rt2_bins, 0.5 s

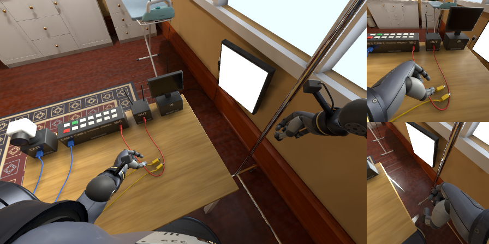R 475 -233 1003, -13 51 -85, 88 -33 -34, 11, tips 17 28 106, 17 66 108, 6 43 74, -10 40 66, -22 39 59. L 362 219 836, 40 -45 -80, -70 -71 6, 11, tips 15 -29 125, 16 -65 126, 6 -44 74, -10 -40 67, -21 -39 59. Base. Head 12 53. Camera 142 -16 1450, 58 15 -80, 21 -98 -2

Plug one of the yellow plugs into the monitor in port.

0 128 128 128 128 128 128 225 128 128 128 128 128 128 128 128 128 128 128 128 128 128 128 122 112 118 134 120 129 226 128 128 128 128 128 128 128 128 128 128 128 128 128 128 128 128 128 128 128 128
